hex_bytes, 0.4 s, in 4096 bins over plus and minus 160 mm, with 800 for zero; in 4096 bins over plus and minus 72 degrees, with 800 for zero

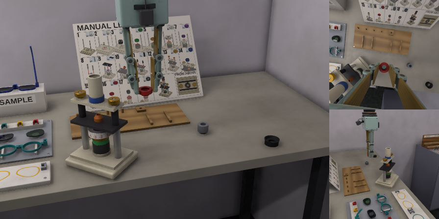R -57 372 971, 1 100 2, 96 -1 27, 38. Base. Camera 547, 0 42 91, 100 1 0

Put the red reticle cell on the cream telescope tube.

69C55C4817FD8057EBFFA800800800
